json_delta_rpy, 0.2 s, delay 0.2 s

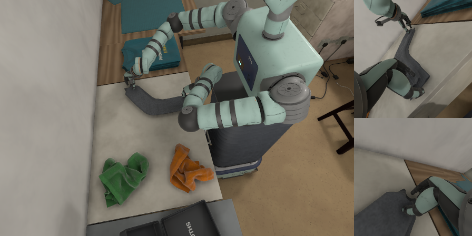R 609 -230 853, 16 13 -98, 65 -76 0, 22, tips 13 15 105, 13 64 106, 5 37 62. L 302 -85 853, 0 -1 -100, -100 8 0, 22, tips 13 -15 104, 13 -64 105, 6 -36 62. Base. Camera 426 501 1648, -4 -51 -86, -98 17 -5

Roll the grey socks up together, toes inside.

{"right": {"position": {"x": 0.2, "y": 1.0, "z": 11.8}, "rotation": {"roll": 1.5, "pitch": 1.9, "yaw": -0.7}, "grip": 0.35}, "left": {"position": {"x": 0.6, "y": 0.4, "z": 13.8}}}
